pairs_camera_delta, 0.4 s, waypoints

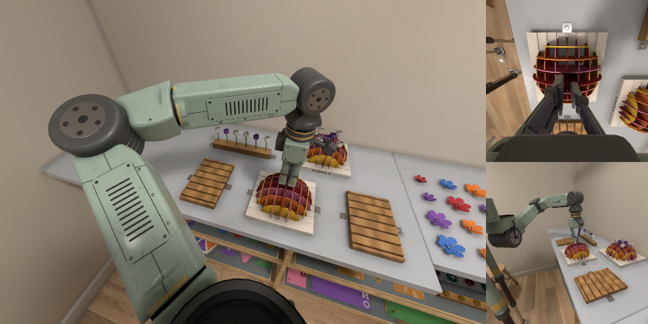R 125 43 529, 0 72 70, 31 -66 68, 11. Base. Camera 515, 0 -72 -70

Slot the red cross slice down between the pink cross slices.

position x=+0 y=+9 z=+9 rotation rx=+0.0 ry=+0.1 rz=+0.0 | base forward=+0 left=+0 turn_left=+0.0
